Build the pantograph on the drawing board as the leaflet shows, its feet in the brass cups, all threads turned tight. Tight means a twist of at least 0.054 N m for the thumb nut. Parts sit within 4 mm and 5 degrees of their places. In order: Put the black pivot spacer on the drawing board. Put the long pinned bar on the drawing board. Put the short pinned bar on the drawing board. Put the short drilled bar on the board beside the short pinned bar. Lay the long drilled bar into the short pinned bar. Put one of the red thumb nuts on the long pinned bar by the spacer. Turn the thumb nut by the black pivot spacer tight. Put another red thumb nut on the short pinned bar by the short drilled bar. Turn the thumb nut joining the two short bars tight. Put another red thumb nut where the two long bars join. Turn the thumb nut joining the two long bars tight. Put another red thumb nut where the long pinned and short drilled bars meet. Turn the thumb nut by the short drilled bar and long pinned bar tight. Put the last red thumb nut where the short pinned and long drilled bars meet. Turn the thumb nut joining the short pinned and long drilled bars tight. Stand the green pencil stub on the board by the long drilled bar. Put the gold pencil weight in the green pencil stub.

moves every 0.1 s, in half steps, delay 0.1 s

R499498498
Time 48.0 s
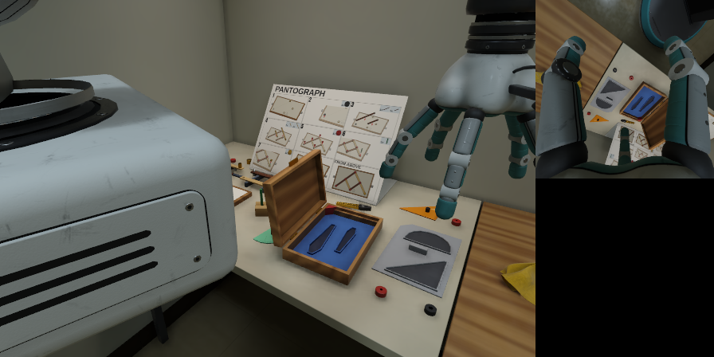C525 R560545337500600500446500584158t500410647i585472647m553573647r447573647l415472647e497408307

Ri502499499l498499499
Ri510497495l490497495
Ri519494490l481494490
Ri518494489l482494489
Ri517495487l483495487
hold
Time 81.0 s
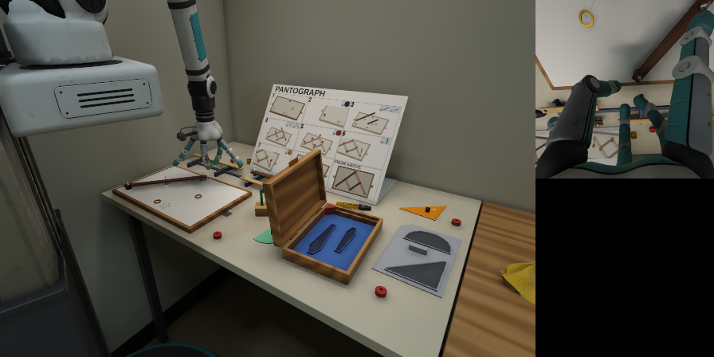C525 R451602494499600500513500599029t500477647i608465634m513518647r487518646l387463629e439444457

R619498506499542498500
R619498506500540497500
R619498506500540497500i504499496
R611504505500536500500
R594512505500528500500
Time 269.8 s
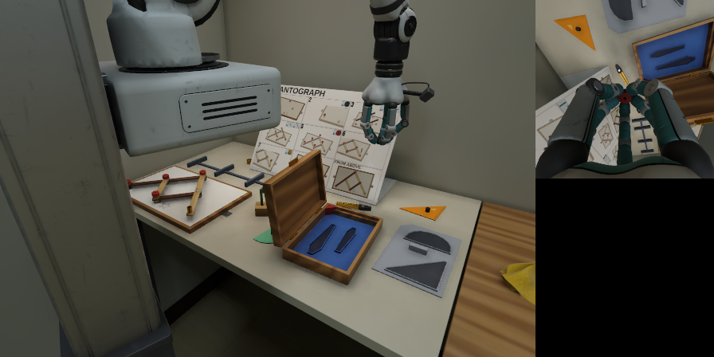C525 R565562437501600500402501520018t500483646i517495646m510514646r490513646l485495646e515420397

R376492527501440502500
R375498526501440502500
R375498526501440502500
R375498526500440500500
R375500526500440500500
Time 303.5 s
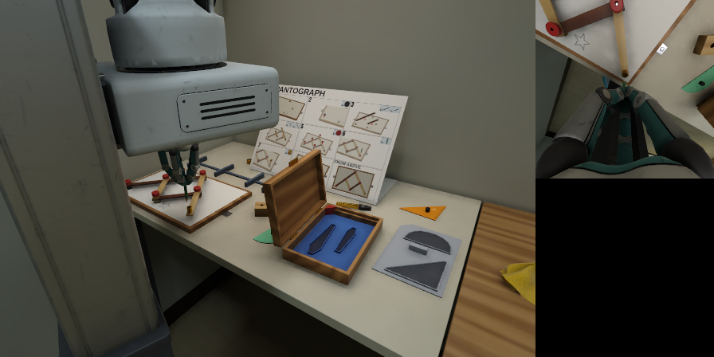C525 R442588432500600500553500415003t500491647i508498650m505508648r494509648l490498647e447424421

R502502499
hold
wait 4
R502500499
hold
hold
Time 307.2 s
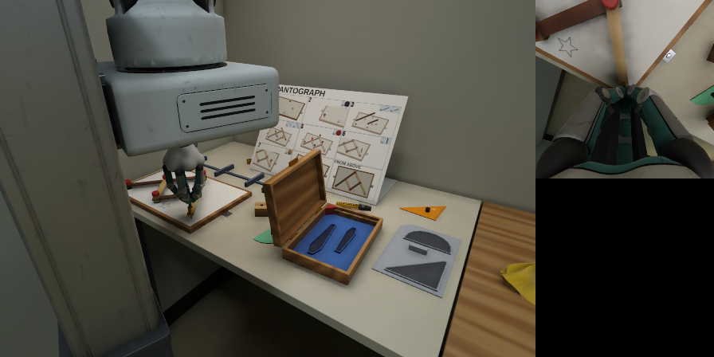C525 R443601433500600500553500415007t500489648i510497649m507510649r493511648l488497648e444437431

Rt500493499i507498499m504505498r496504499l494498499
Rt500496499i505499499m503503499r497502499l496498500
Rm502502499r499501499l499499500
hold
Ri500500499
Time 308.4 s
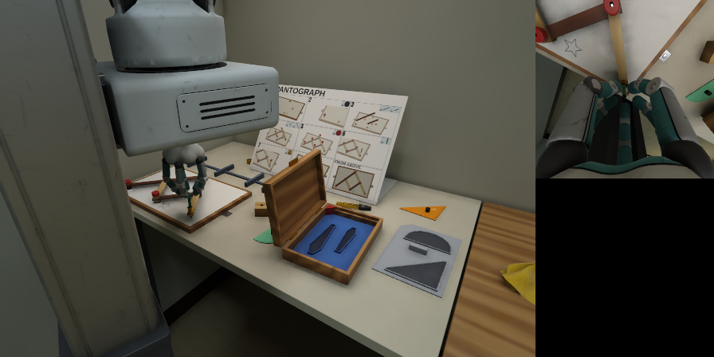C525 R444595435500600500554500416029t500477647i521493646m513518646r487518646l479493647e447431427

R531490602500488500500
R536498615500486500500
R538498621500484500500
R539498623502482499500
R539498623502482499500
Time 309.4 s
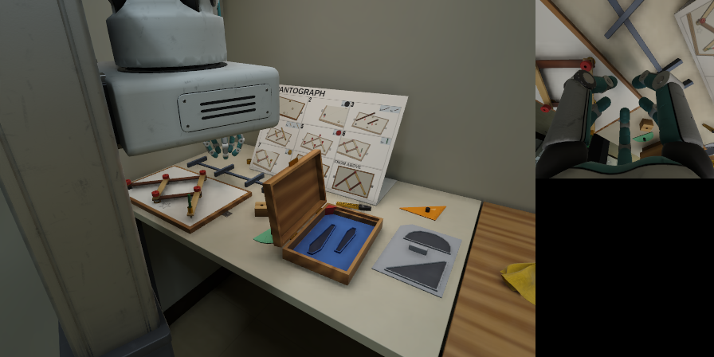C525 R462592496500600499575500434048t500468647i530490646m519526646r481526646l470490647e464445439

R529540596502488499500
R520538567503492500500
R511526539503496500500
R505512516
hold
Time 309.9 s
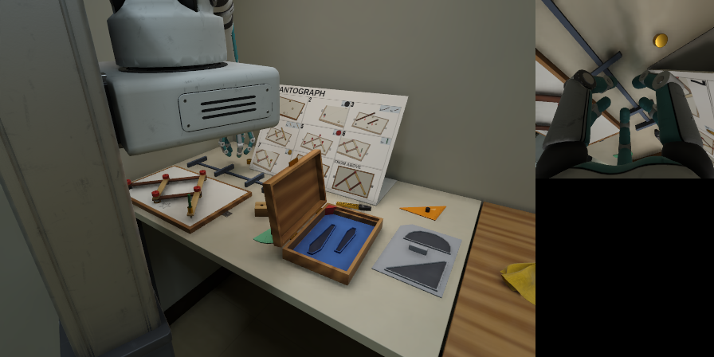C525 R468601519500600499581500442048t500468647i530490646m519526646r481526646l470490647e468466447

hold
hold
hold
hold
R498496497
hold
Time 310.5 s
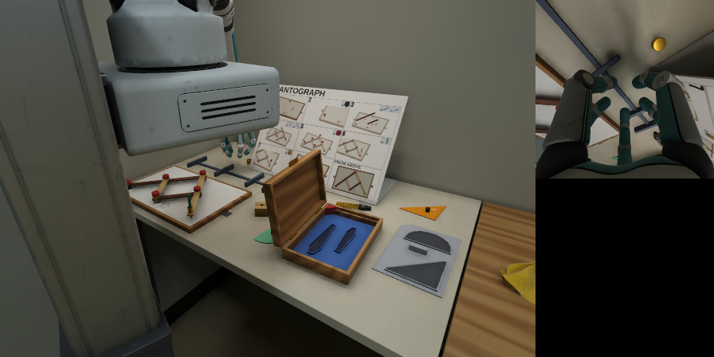C525 R469602519500600500581500442048t500468647i530490646m519526646r481526646l470490647e468467447

hold
hold
B500504500
B501514500
B503527500
B504537500
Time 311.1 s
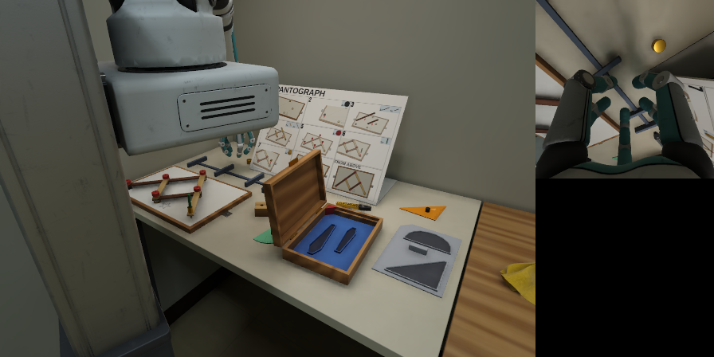C525 R468601521500600500581500442048t500468647i530490646m519526646r481526646l470490647e467467449

B504542500
B504540500
B503531500
B501517500
hold
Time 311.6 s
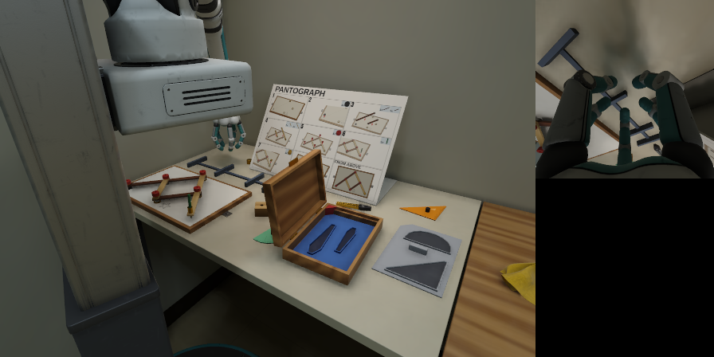C525 R458602540500600500581500442048t500468647i530490646m519526646r481526646l470490647e458466467

hold
hold
hold
hold
hold
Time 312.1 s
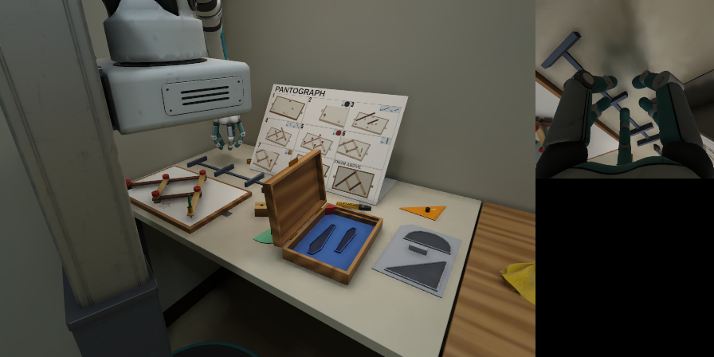C525 R458601540500600500581500442048t500468647i530490646m519526646r481526646l470490647e457466467

hold
hold
R500486497
R501476502499500498500
R503474518
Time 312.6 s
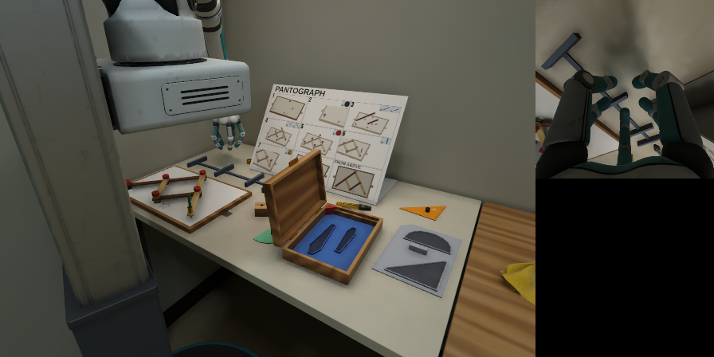C525 R458601540500600500581500442048t500468647i530490646m519526646r481526646l470490647e457466467

R509480536498500497500
R522494546498500497500
R533510548498500497500
R546528518498500497500
R552542486499500496500
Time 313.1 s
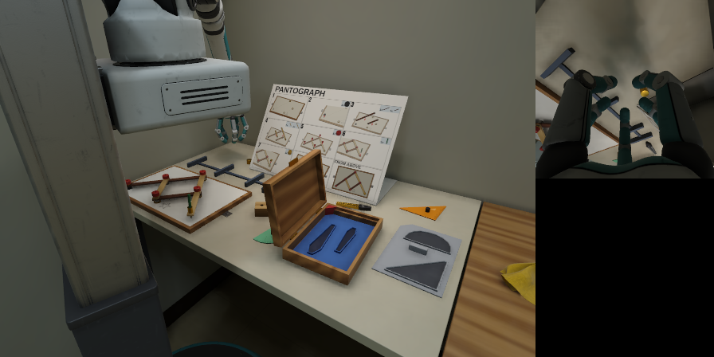C525 R462598550502600498581497442048t500468647i530490646m519526646r481526646l470490647e459475469

R548550464
R536548458500500497500
R520536470
R508522487
R501512494
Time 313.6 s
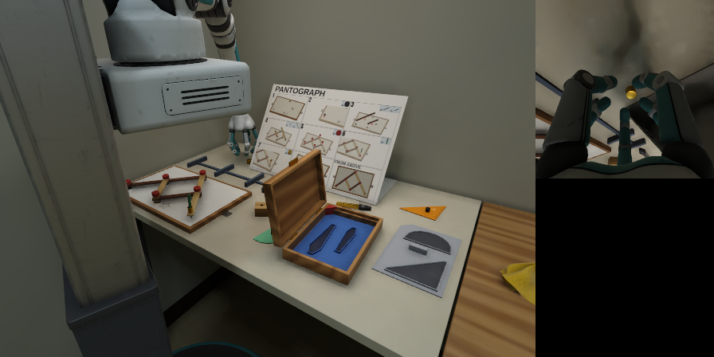C525 R473611544505600497581494441048t500468647i530490646m519526646r481526646l470490647e464480469

R499506496
R498502497
R499500498
hold
hold
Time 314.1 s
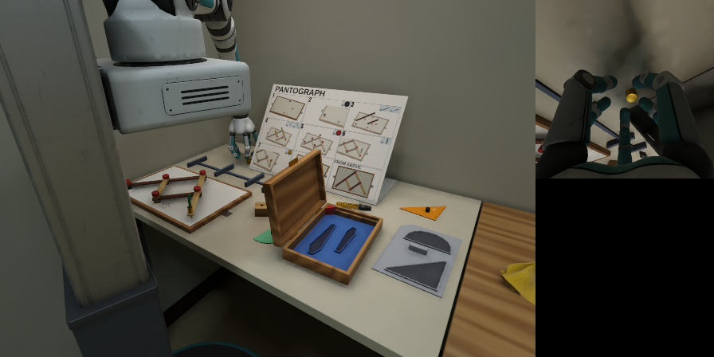C525 R473613543505600497581494441048t500468647i530490646m519526646r481526646l470490647e464482469

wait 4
R502500493
R506502491
R507508492
R504512495
R502516496
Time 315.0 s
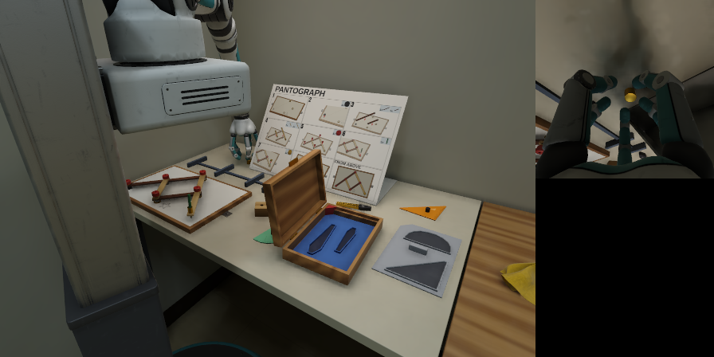C525 R474614543505600497581494442048t500468647i530490646m519526646r481526646l470490647e465483469

R500516497t500502500i499500500m499499500r500499500l502501500
R500512497t500505500i496501500m498496500r502497500l505502500
R499506496t500505500
R499500498i496501500m497496500r502497500
Ri499500500m499499500r500499500
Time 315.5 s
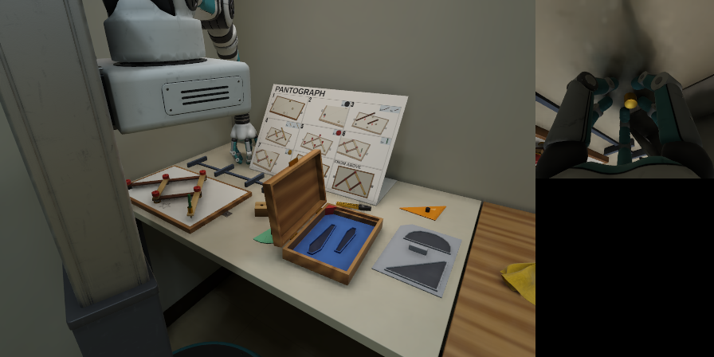C525 R475618542505600496581494442042t500472647i527491646m517523646r482524646l473491647e465487469

R497498500t500505498i495502498m496495498r503496498l506502497
R494496502t500505498i495502498r504495498l507502497
R489496506m497496498
R485498506t500497501i502499502m501502501r500501502l497499502
R483498508i503499502r499502502
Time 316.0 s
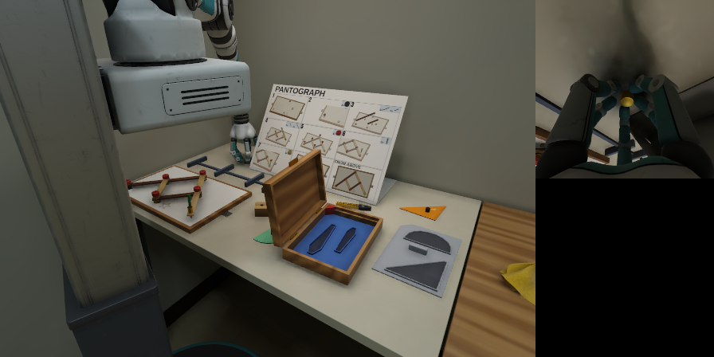C525 R473618544505600497581494441030t500478645i522493645m514518645r486519645l480494644e464488469

R483498508
R488498507l498499501
R491496504t500498500i502499500m501502500r499502500l497499500
R494496502t500494500i506498500m503504500r497504500l494498500
Rm503504500r497505500l494498500
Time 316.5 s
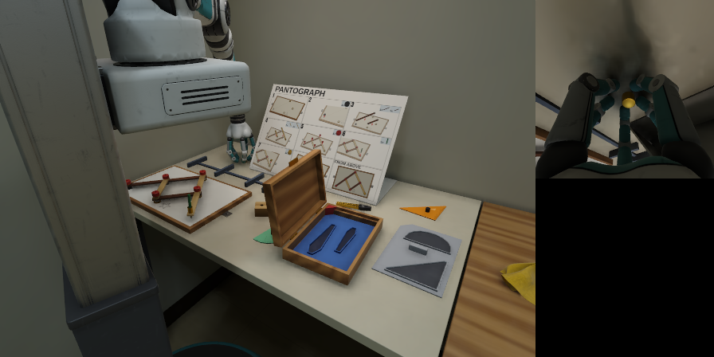C525 R470618546505600497581494441037t500474646i525492646m516522646r485521647l476492647e462490469

R498498497
hold
R502496496501500502500
R507496492502500503500
R510496490504500505500
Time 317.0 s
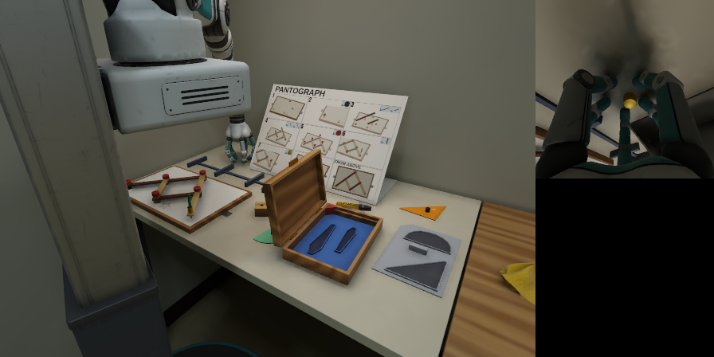C525 R469618546504600497581495441047t500468646i530490646m518526646r482526647l470490647e462490469

R512496489504500505500
R510496490504500505500
R506498491504500505500
hold
R500496497
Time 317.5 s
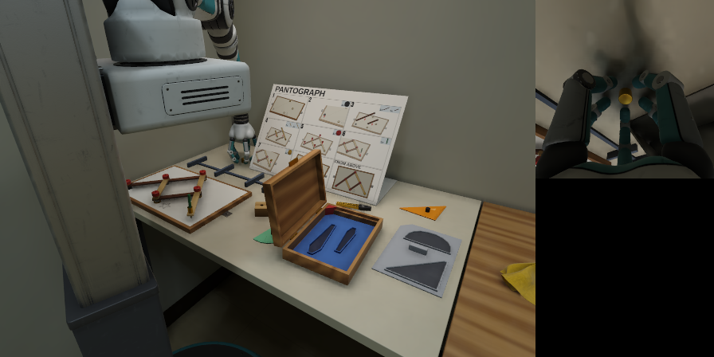C525 R472618544500600500581500441047t500468646i530490646m519526646r482526647l470490647e465486469

hold
hold
R502498496t500503500i497501500m498498500r502497500l503501500
Rt500506500i494502500m496495500r504494500l507502500
R502498496t500509500i491503500m494492500r506492500l510503500
Rt500510500i489504500m494491500r506491500l511504500
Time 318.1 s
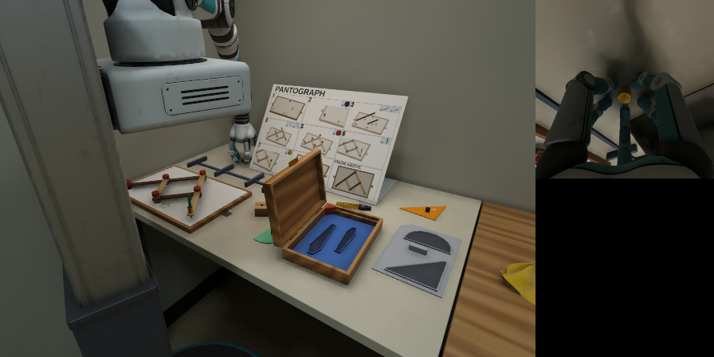C525 R472618544500600500581500441039t500473646i527491647m516523647r484523647l474491647e465486469

Rt500511500i489504500m493490500r507490500l511504500
Rt500501499i497501498m498497498r502497498l504501498
Rt500505498i492502496m495493496r505492496l509503496
Rt500505498i492502496m495493496r505493496l508503496
hold
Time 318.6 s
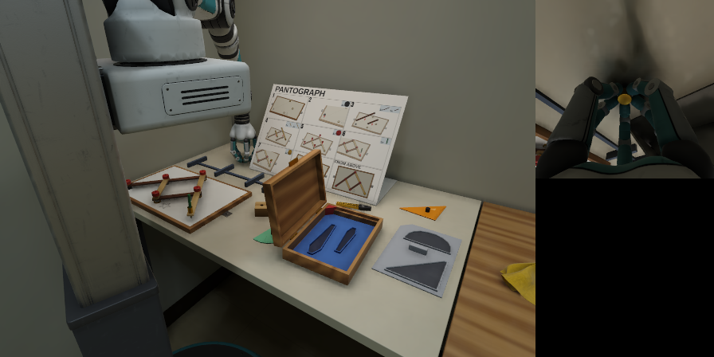C525 R472618544500600500581500441018t500482646i517494645m510514645r490513646l484495646e465486469

Ri493503497
Rl508502496
Rr504494496
hold
hold
R496482498
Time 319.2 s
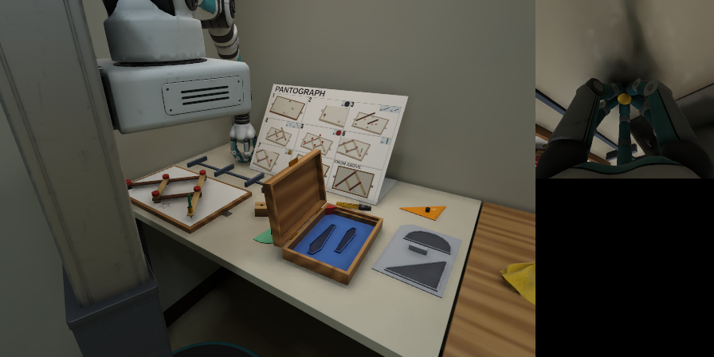C525 R472618544500600500581500441017t500483646i517495646m510513646r490513646l484494646e465486469

R492464496
R485436496
R478414494
R471402494
R467400492
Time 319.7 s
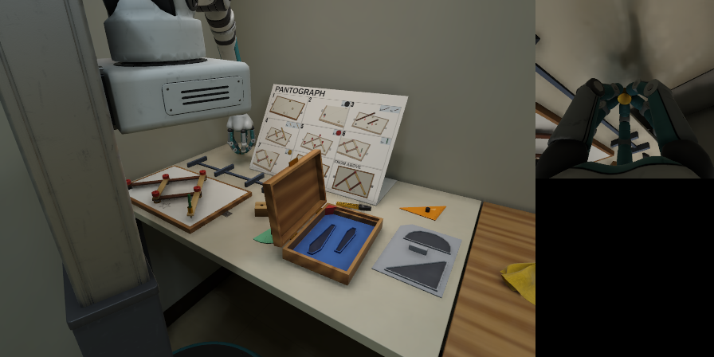C525 R470606544500600500581500441017t500483646i517495646m510513646r490513646l484494646e464474468

R469402485
R472410476
R474434455
R474458432t500505497i493502496r504495497l507504496
R472480409
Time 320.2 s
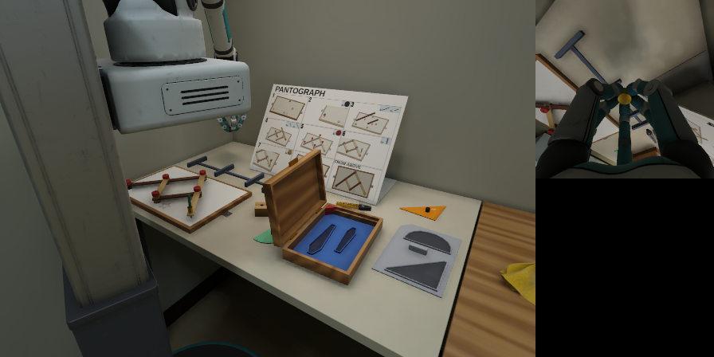C525 R462583538500600501581500441017t500483646i517495646m510513646r490513646l484494646e459451463

R467490395
R464496387
R465498386
R464500387
R462498389
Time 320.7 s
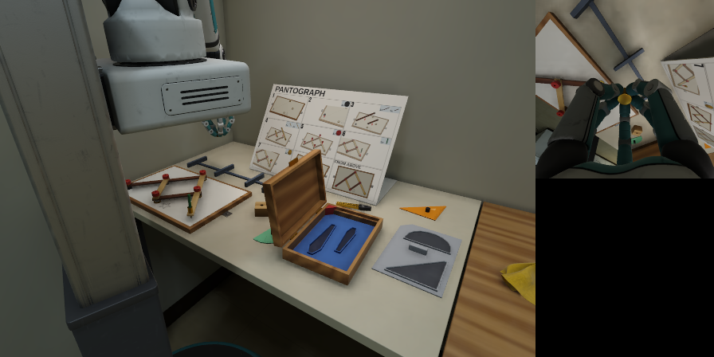C525 R453581511500600501581501441017t500483646i516494646m510513646r491513646l484495646e455434453

R458498387i493502497m495494496l508502496
R455498386
R451498387
R449498388
R454498397
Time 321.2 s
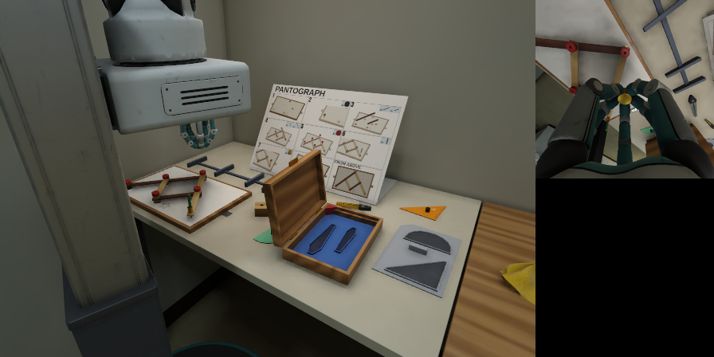C525 R442581481500600501581500441017t500483646i516494646m510513646r490513646l484495646e447423444

R461500414
R473502440
R483504463
R492502483
R498500494
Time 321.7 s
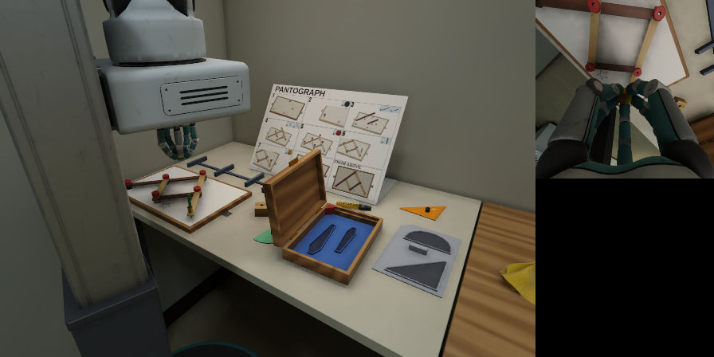C525 R433582461500600500581500441017t500483646i516494646m510513646r490513646l484495646e440420438

hold
hold
R502498499
hold
hold
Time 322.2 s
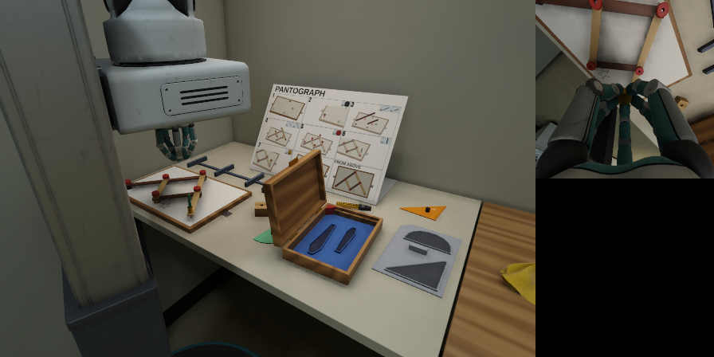C525 R432582461500600500581500441017t500483646i516494646m510513646r490513646l484495646e439420438

R503500500
hold
R502498499
hold
hold
B499496500
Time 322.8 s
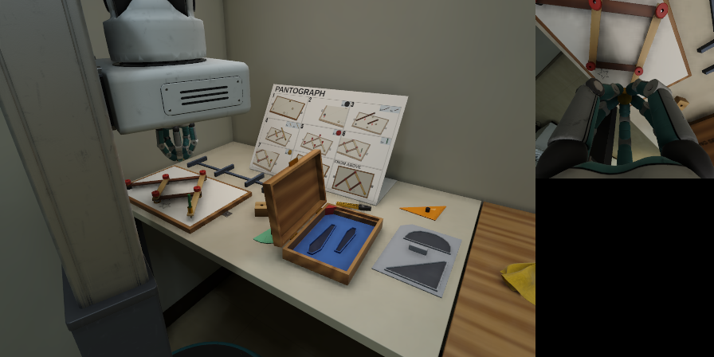C525 R433582461500600500581500441017t500483646i516494646m510513646r490513646l484495646e440420438

B498483500
B497468500
Rt500504498i493503496r505495497l507502496 B495456500
B495453501
B495459501
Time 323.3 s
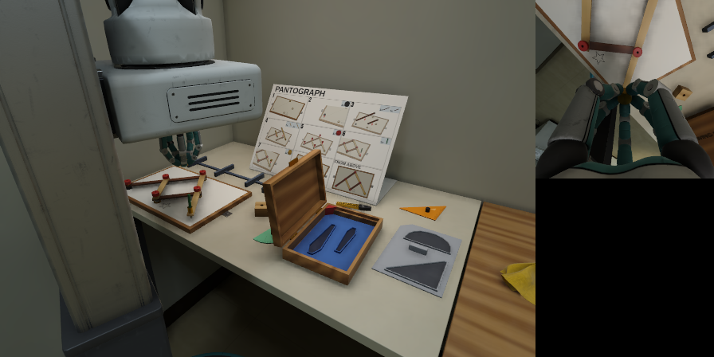C525 R439582448500600500581500441017t500483646i516495646m510513646r491513646l484495646e445420427

B497474500
hold
hold
hold
hold
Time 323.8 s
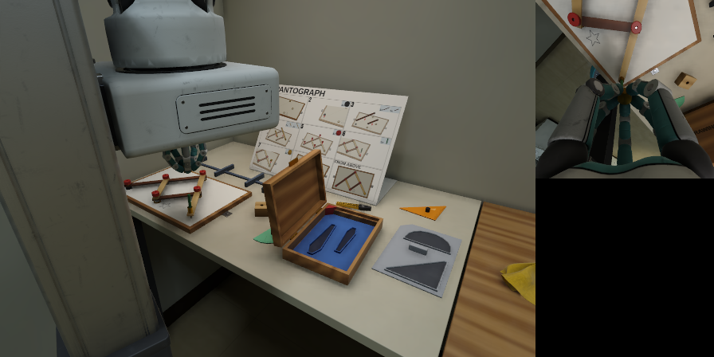C525 R443582440500600500581500441017t500483646i516495646m510513646r491513646l484495646e450420417

hold
hold
hold
hold
R502492499
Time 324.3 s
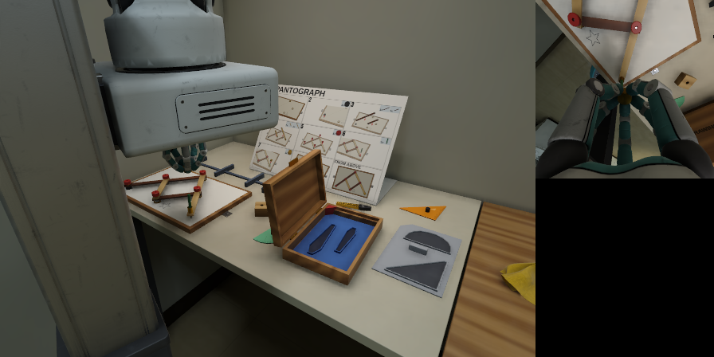C525 R443582440500600500581500441017t500483646i516495646m510513646r491513646l484495646e450420417

R502486496
R502492489
R502506479
R502524469
R502534466
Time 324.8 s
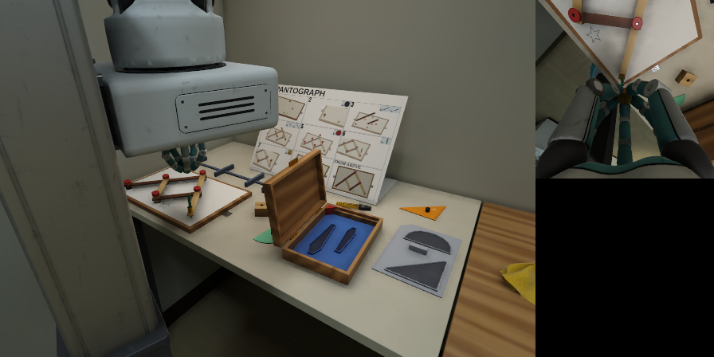C525 R443582437500600500581500441017t500483646i516495646m510513646r491513646l484495646e450419416

R502530476
R502520489
R501512494
R500508497
hold
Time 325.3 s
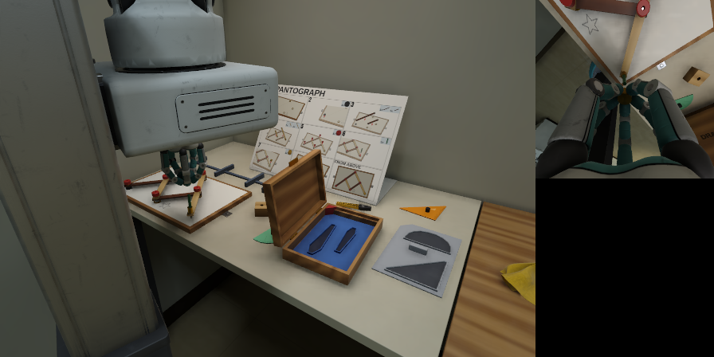C525 R443588433500600500581500442017t500483646i516495646m510513646r491513646l484495646e448424421

R502502499
hold
hold
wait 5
R500502497
R500506497
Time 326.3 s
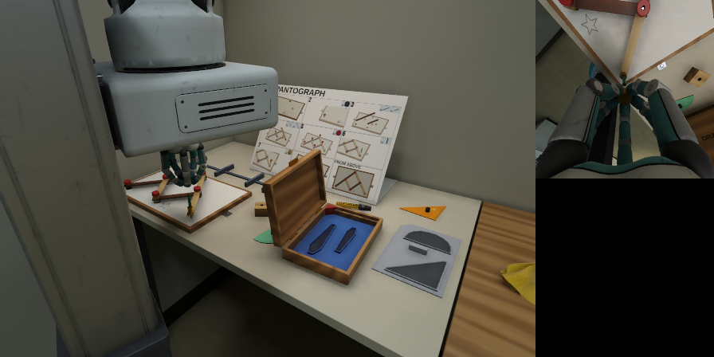C525 R443589433500600500581500441017t500483646i516495646m510513646r491513646l484495646e447425422

R500508500
R500510500
R502510499
R502510496500500500500i494503497m494494495r504494496l506503497
R502510496
